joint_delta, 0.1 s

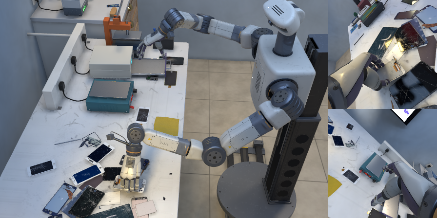R joints 80 44 -54 105 -121 97 -132, 589 -209 289, 0 0 -100, 100 0 0, 96, tips 15 -12 123, 21 106 124, 4 106 125, -13 107 122, -28 104 102. L joints 51 11 -14 60 -14 -102 75, 687 342 48, 0 -8 -100, -22 -97 8, 47, tips 15 -18 124, 21 -78 126, 4 -81 125, -12 -74 121, -28 -77 109. Torso joints 640. Base. Camera 548 1279 1301, -1 -74 -67, -100 1 -1

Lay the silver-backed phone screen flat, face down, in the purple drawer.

L504505497508502497485485t501489498i500506499m500504499r500500500l500499500 B500500500
